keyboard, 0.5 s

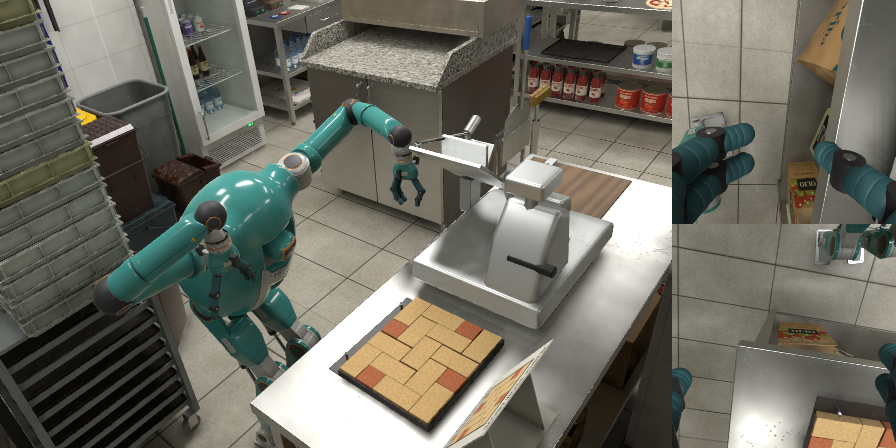R -367 929 1111, 0 100 0, 48 0 88, 126, tips 0 -75 146, 12 74 147, -12 74 147. L 126 1066 1679, 7 99 -7, 77 -10 -63, 41, tips 0 30 145, 12 -28 146, -12 -28 146. Base. Camera 1190, -6 56 83, 99 12 0

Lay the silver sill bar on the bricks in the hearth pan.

L> d62 f8 w127 i2 q1 j2
